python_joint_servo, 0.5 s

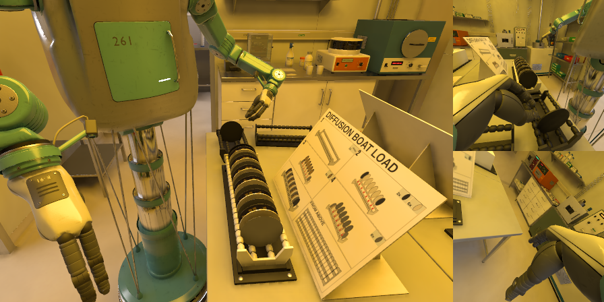R joints 85 56 -113 106 36 -48 79, 487 -275 212, 0 0 -100, 100 0 0, 96, tips 15 -12 123, 21 106 124, 4 106 125. L joints -42 41 31 80 113 -89 -63, 111 422 142, -32 -63 -71, -86 50 -6, 8, tips 15 -35 124, 21 -58 125, 4 -58 125. Torso joints 519. Base. Camera 787 -267 517, -66 56 -50, 64 77 1
right.servo_j([1.476, 0.970, -1.979, 1.857, 0.631, -0.841, 1.371])
right.gripper.move(0.096)
right.move_thumb(0.015, -0.012, 0.123)
right.move_index(0.021, 0.106, 0.124)
right.move_middle(0.004, 0.106, 0.125)
left.servo_j([-0.732, 0.719, 0.546, 1.397, 1.967, -1.549, -1.099])
left.gripper.move(0.008)
left.move_thumb(0.015, -0.035, 0.124)
left.move_index(0.021, -0.058, 0.125)
left.move_middle(0.004, -0.058, 0.125)
torso.move(0.519)
base.move(0.000, 0.000, 0.000)

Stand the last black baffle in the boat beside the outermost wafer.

left.servo_j([-0.731, 0.694, 0.528, 1.407, 1.946, -1.530, -1.109])
